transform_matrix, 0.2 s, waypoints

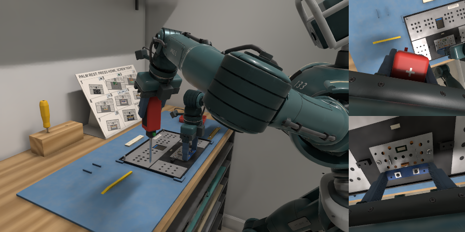R 437 -1 27, 0 0 -100, -1 -100 0, 83. L 488 218 242, 37 -22 -90, -51 -86 0, 42. Base. Camera 165 786 458, 38 -86 -33, -91 -42 5
right matrix: 1.000 -0.006 -0.001 0.437 -0.006 -1.000 -0.004 -0.001 -0.001 0.004 -1.000 0.027; gripper: 0.083
left matrix: 0.780 -0.506 0.367 0.488 -0.457 -0.862 -0.217 0.218 0.427 0.002 -0.904 0.242; gripper: 0.042
base: 0.000 0.000 0.000

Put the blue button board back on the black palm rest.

right matrix: 1.000 -0.006 0.000 0.437 -0.006 -1.000 -0.006 -0.001 0.000 0.006 -1.000 0.026; gripper: 0.077
left matrix: 0.781 -0.506 0.366 0.489 -0.457 -0.862 -0.218 0.218 0.426 0.003 -0.905 0.242; gripper: 0.032
